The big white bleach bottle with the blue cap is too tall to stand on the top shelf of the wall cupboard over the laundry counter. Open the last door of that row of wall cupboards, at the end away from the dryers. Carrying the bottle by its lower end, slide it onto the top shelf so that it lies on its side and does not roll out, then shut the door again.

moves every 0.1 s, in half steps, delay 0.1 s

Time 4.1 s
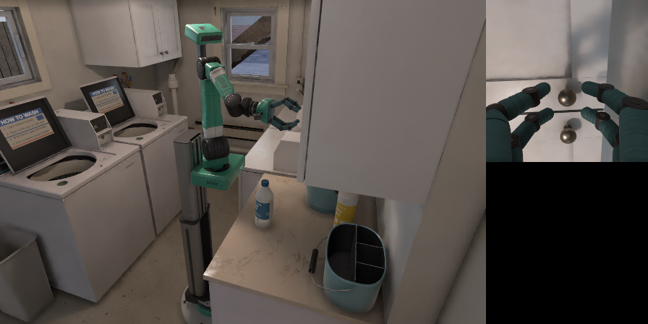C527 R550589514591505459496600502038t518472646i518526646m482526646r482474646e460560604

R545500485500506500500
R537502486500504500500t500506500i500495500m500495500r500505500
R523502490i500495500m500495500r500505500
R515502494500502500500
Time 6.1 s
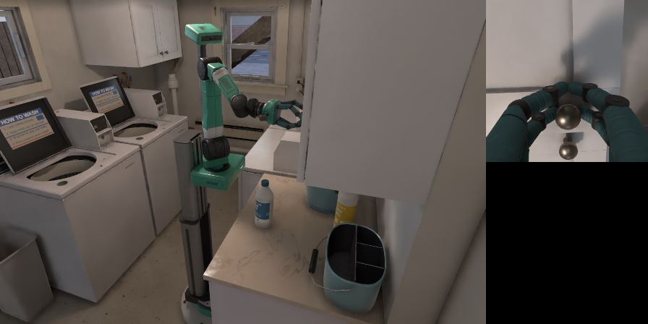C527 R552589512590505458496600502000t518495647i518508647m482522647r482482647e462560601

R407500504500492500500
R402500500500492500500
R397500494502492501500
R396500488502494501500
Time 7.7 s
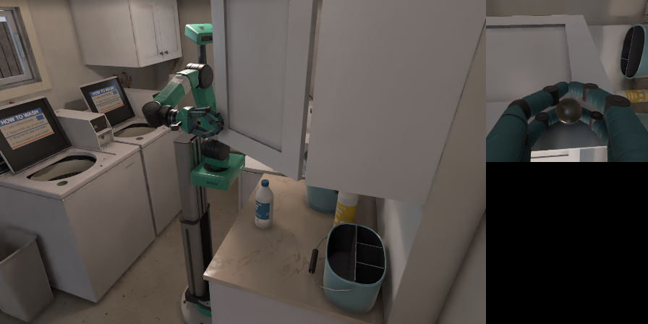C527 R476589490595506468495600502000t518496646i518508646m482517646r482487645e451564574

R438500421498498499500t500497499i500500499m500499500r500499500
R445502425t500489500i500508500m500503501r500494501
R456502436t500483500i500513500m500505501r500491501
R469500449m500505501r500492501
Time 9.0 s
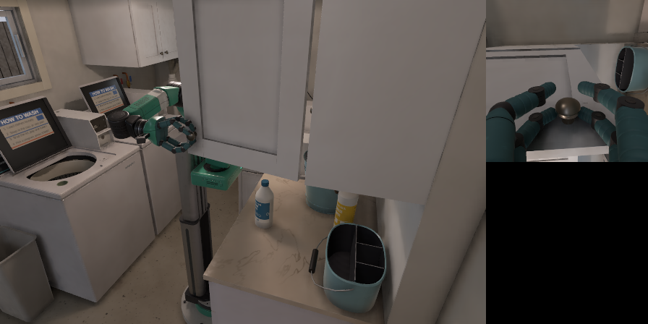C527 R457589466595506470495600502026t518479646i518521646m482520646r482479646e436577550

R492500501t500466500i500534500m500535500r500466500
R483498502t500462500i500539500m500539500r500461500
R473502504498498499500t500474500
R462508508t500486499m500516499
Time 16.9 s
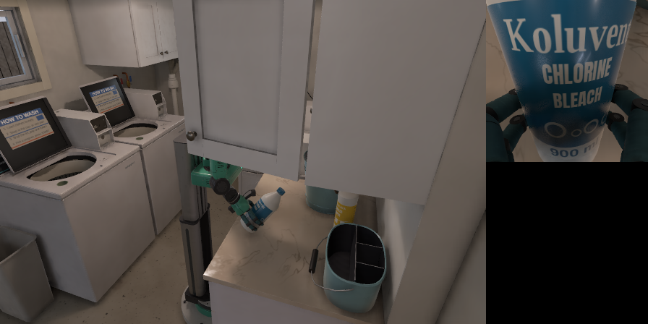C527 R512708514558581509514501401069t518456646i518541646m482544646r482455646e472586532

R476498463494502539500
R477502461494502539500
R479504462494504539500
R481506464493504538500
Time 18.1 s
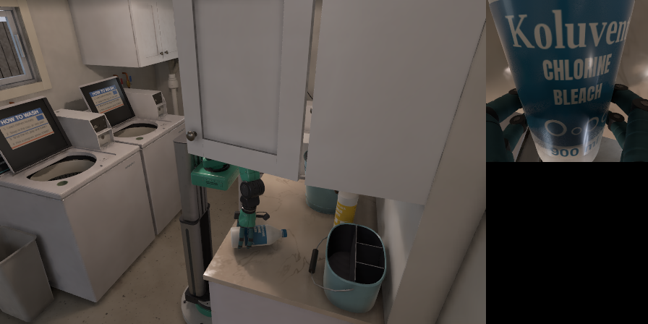C527 R499717492483599499508500400069t519456646i518541646m482544646r482455646e491591532

R496516499499500504500t500516499i500471494m500471495r500529496
R499512502t499500500i500500501m500500501r500500501
Rt500498500i500502500m500502500r500498500
Rt500496500i500504500m500504500r500497500
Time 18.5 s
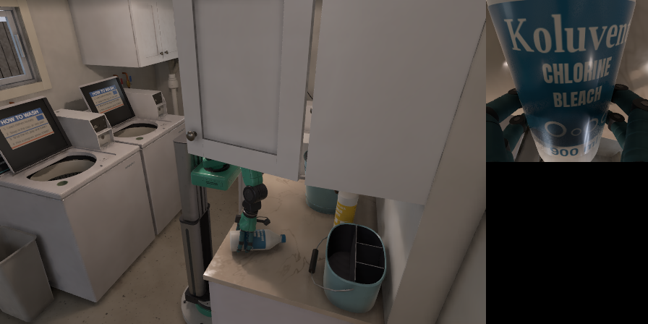C527 R498720492479598498508500400072t518455646i518543647m482546647r482454646e494595530

Rt500491500i500511500m500509500r500491500
Rt500487500i500515499m500513499r500487500
Rt500490500i500512500m500509500
Rt500496500i500505499m500503499r500496500
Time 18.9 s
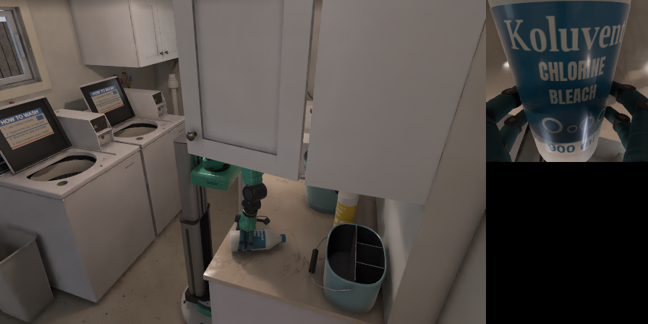C527 R498720492480598498508500400095t518444646i518555647m482556647r482443647e494594530

Rt500501500m500499500r500501500
Ri500499500m500499500r500503500
hold
hold
R500500500501500496500
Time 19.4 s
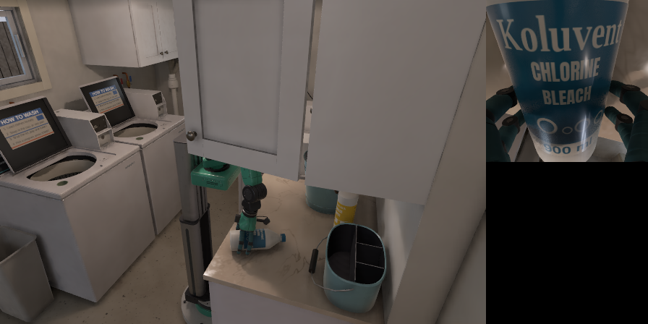C527 R498720492480598498508500400098t518443646i518557647m482557647r482443646e494594530

R500500500500500490500
R497500500502500481500
R497498500503500474500
R497498500504500467500
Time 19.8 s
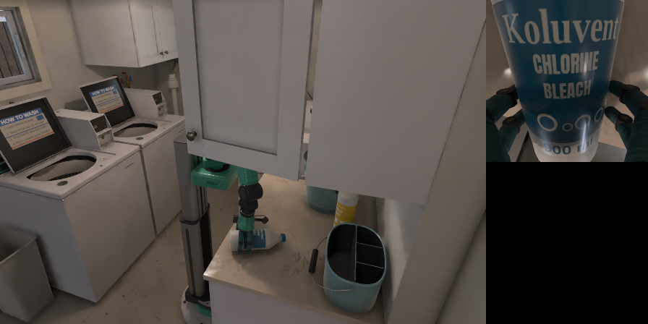C527 R498720492489599499508500400098t518443646i518557647m482557647r482443646e491594530

R497498500503500461500
R497498500504500460500
R496498499504500460500
R498498499504500460500
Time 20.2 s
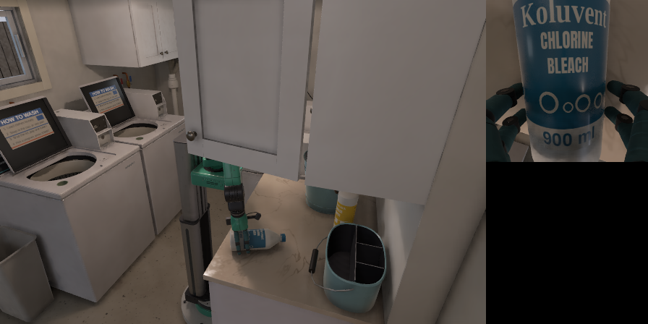C527 R498720492515599502508500400098t518443646i518557647m482557647r482443646e481592528

R498500499503500458500
R498500499503498458500
R496500499503498458500
R497500497504500457500
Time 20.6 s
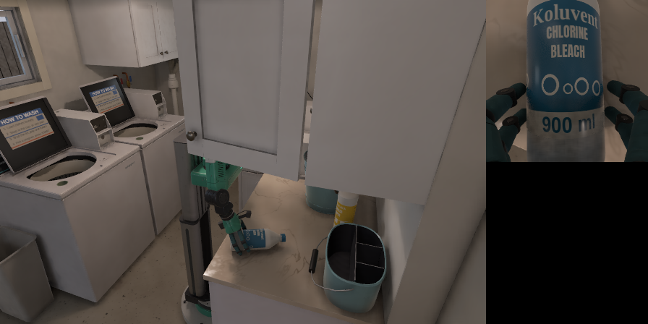C527 R498719492542591504508500400098t518443646i518557647m482557647r482443646e471594524

R497500497504500457500
R497500497503500458500
R496500499503500458500
R497500500504500457500
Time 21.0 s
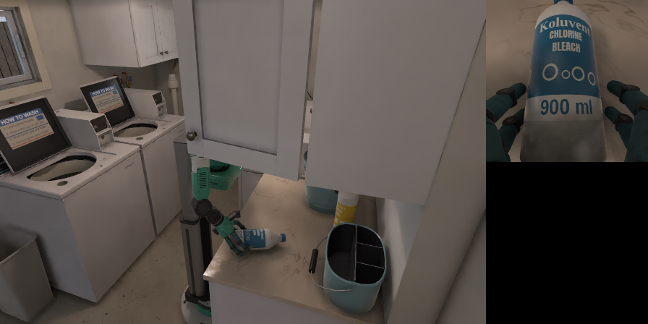C527 R498719492566575505508500400098t518443646i518557647m482557647r482443646e460601518

R496502499504500457500
R497504500503500458500
R496502499503500458500
R497502500504500460500
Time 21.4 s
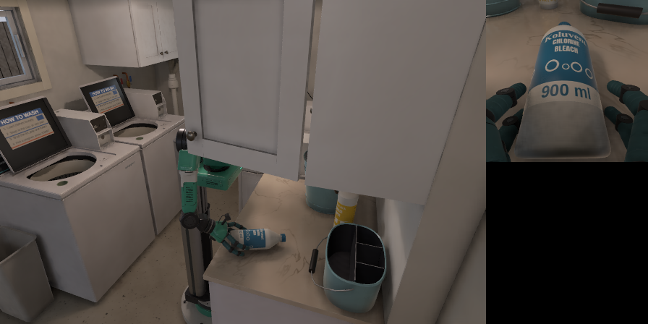C527 R498719492585552507508500400098t518443646i518557647m482557647r482443646e450613512

R496504499506500458500
R497504500504500460500
R497504500503500464500
R499504502502500468500
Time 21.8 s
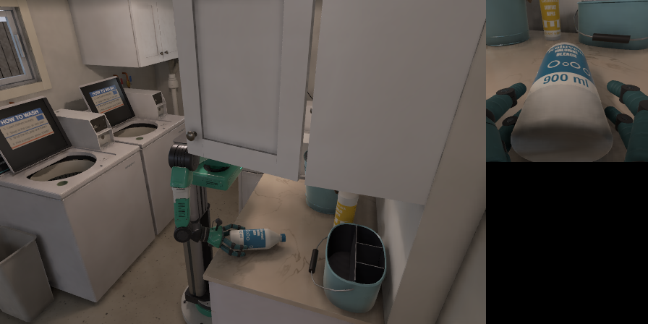C527 R498718492596526508508500400098t518443646i518557647m482557647r482443646e443627507

R500502500502502476500
R500502500
R500500500501500496500
hold
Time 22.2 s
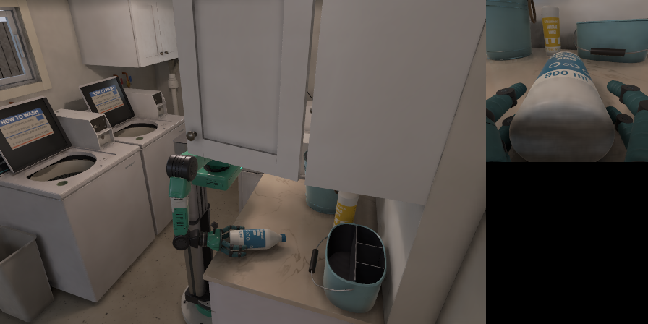C527 R498718492599512508508500400098t518443646i518557647m482557647r482443646e440637505

hold
Rt500504500i500495500m500495500r500506500
hold
Rm500495500
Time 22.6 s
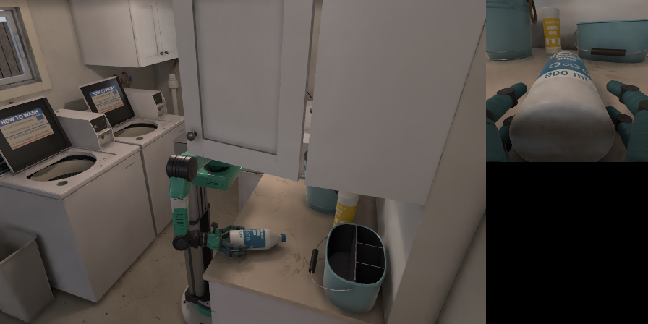C527 R498718492599512508508500400094t518445646i518555647m482555647r482445646e440637505

Rt500503500i500495500m500495500r500506500
Ri500495500m500495500r500506500
Rt500503500i500495500m500495500
Rt500503500i500495500m500495500r500506500
Rt500504500i500495500m500495500r500505500
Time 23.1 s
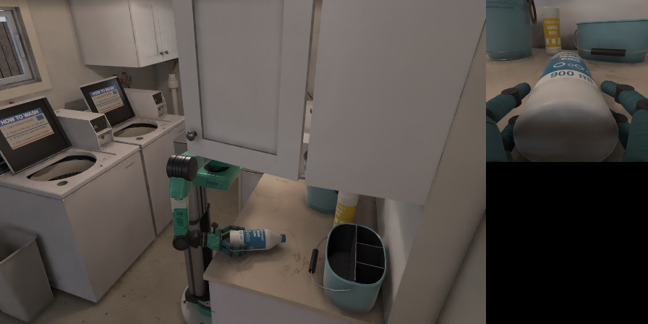C527 R498718492599512508508500400084t518449646i518549647m482549646r482453646e440637505

Rt500504500i500495500m500495500r500500501
Rt500504500i500495500m500495500
Rt500504500i500495500m500495500
Rt500499500i500495500m500495500
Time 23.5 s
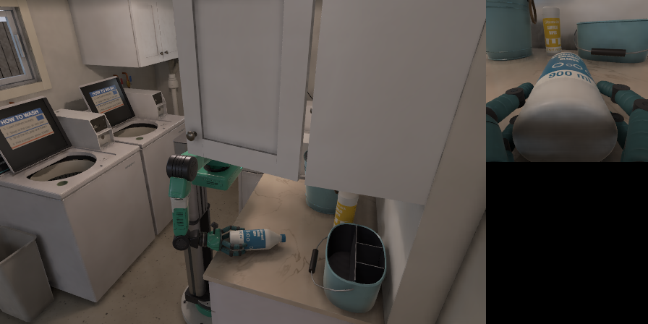C527 R498718492599512508508500400074t518453646i518543647m482543646r482453647e440637505

Rt500507500i500490499m500490499r500509499
Rt500522498i500470494m500470494r500531495
Rt500537492i500453484m500453484r500550485
Rt500540489i500448479m500448479r500554481
hold
R500494500t500538490i500448479r500552482
R498486499500500497500
R498466499499500494500m500448479
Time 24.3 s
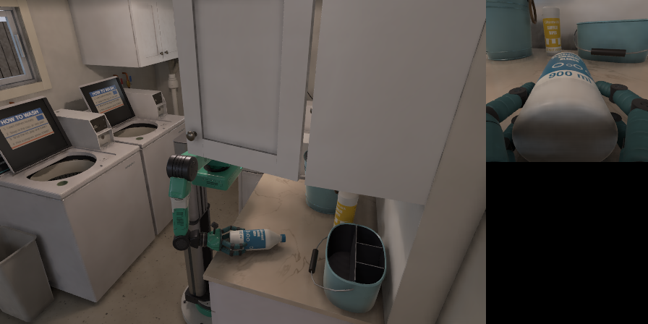C527 R498718492599512508508500400068t519456646i518541646m482540646r482456647e440637505

R498444499501502493500
R498418499501502493500
R498400499501504493500
R498386499
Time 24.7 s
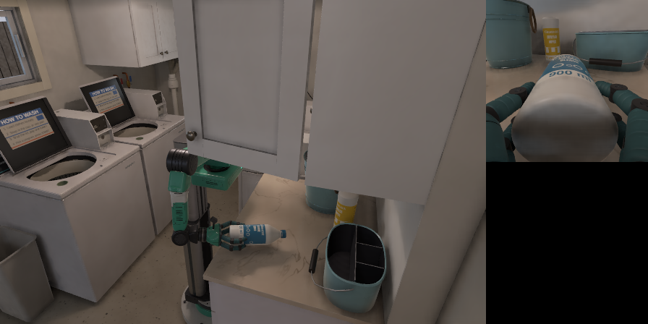C527 R498708491599510507507500400068t519456646i518541646m482540646r482456646e440629507

R498378499501506496500
R498376499501506496500
R499378502501506496500
R499378502500506497500
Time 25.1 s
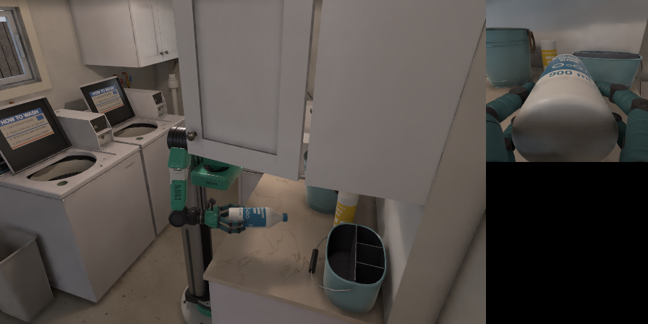C527 R498685491600509503503500400068t519456646i518541646m482540646r482456646e442609516

R499378504500506497500
R501378506501508496500
R501376506499508494500
R501376508498508496500
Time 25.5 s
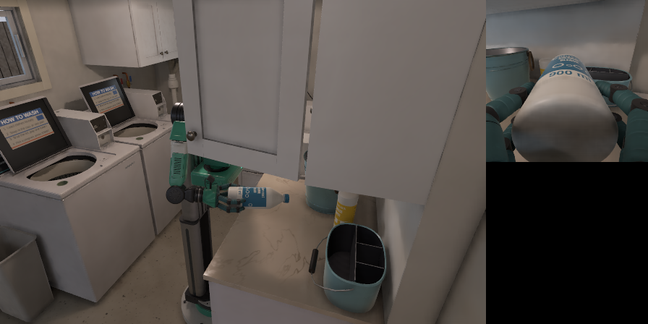C527 R498661491600509498498500400068t519456646i518541646m482540646r482456646e445590530

R501378508498508496500
R502378510500508497500
R502378510501508496500
R504378508501508496500
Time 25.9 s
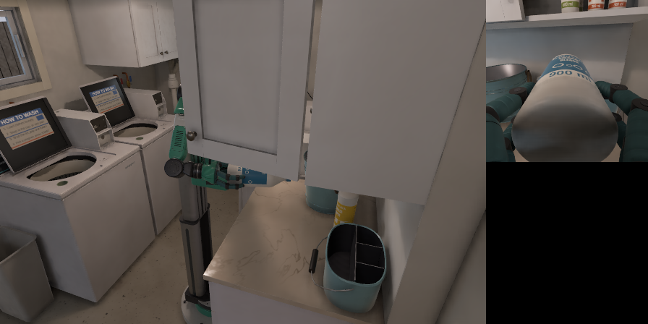C527 R498636492599509492492500400068t519456646i518541646m482540646r482456646e450575547

R507378508498508496500
R508378506498508496500
R509380508500508497500
R509378505500508497500
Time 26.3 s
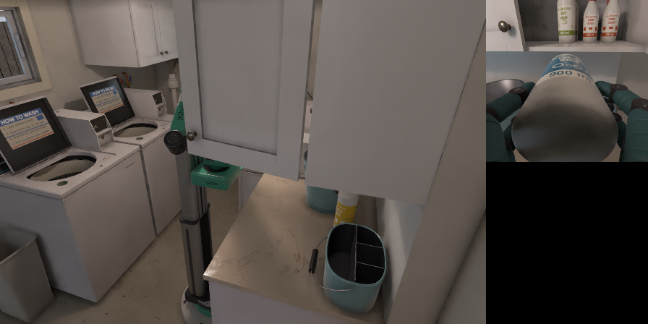C527 R499612494599509487487500401068t519456646i518541646m482540646r482456646e454567564

R512378504498508496500
R512378504498510496500
R513378506498510496500
R514378509500510497500
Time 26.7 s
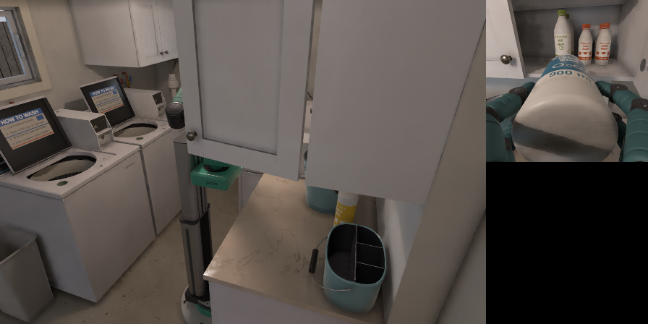C527 R502587494598509481481500402068t519456646i518541646m482540646r482456646e458562578

R515378510499510494500
R515380510499510494500
R514380511498510496500
R514384514498510496500
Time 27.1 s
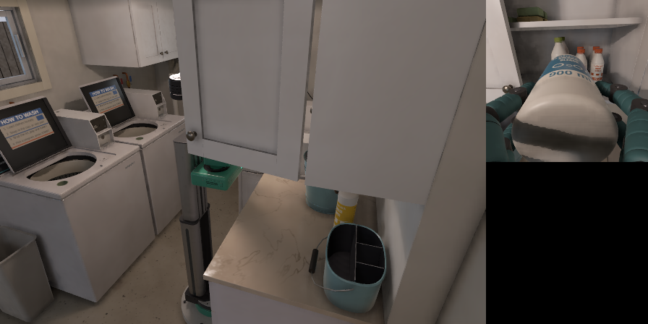C527 R505563496596509474474500403068t519456646i518541646m482540646r482456646e461561586

R513394516498510496500
R510414513499508494500
R507438511499506494500
R502466504t499537490i501448479m501448480r501552483
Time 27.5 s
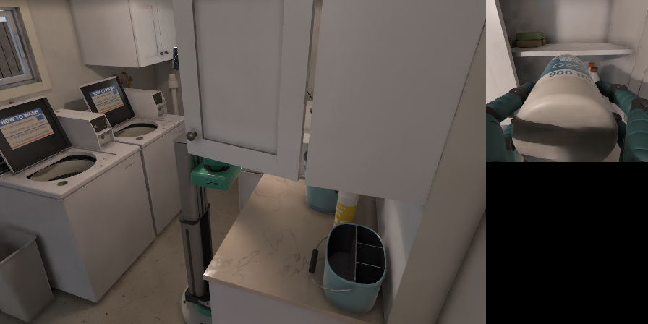C527 R508542498594509468468500405068t519456646i518541646m482540646r482456646e462561589

R500484503i501448479m501448480r501552483
Ri501448479m501448480r501552483
Ri501448479m501448480r501552483
Ri501448479m501448480r501552483
R499492502i501448479m501448480r501552483
